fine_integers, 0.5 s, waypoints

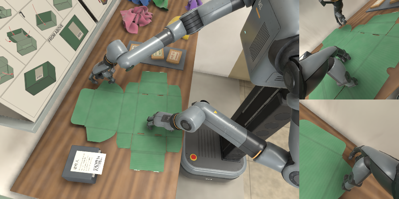R 712 -15 40, -9 8 -99, 99 -7 -9, 33, tips 17 13 110, 27 80 112, 6 44 75, -13 41 67. L 396 179 18, -2 -7 -100, -95 31 0, 69, tips 17 -6 124, 28 -90 125, 6 -94 123, -17 -91 121. Base. Camera 424 581 808, 5 -56 -83, -99 -11 2
71192,-1462,4029,-22111,-20620,119,3276,1730,1261,10992,2694,8003,11182,560,4371,7479,-1313,4051,6658,39583,17874,1848,18117,-24931,724,6929,1687,-616,12368,2752,-9013,12491,560,-9376,12311,-1658,-9143,12101,0,0,0

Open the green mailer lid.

71637,-1255,658,-22379,-20415,40,3219,1738,1259,10986,2694,7962,11101,560,4373,7512,-1315,4042,6647,39054,18158,426,18010,-24644,395,7104,1678,-348,12361,2721,-8985,12486,560,-9035,12477,-1703,-9137,12104,6,0,-4
